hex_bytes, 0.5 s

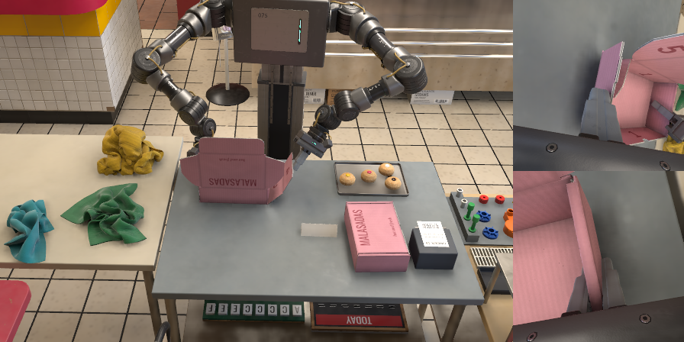R -196 1285 1553, -3 90 -43, -100 -1 5, 9. L 141 1195 1538, -54 74 -40, -81 -58 4, 0. Camera 2092, 0 62 78, 100 0 0

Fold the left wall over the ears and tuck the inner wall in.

8007FF800800800800FFF6EAB03A3C80F80C80A69C
